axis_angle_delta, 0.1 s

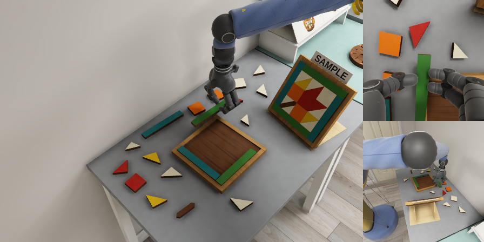R 839 -267 59, 0 2 -100, -100 6 0, 19, tips 0 -22 159, 15 19 160, -15 19 160. Base. Camera 203 460 1045, 52 -43 -74, -68 -73 -6

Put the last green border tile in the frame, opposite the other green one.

position: -1.6 4.8 -0.5; rotation: 0.20 -0.03 0.98 2.6; gripper: 0.4; thumb: 0.0 0.3 -0.2; index: 0.0 -0.3 -0.1; middle: 0.0 -0.2 -0.1
base: 0.0 0.0 0.0
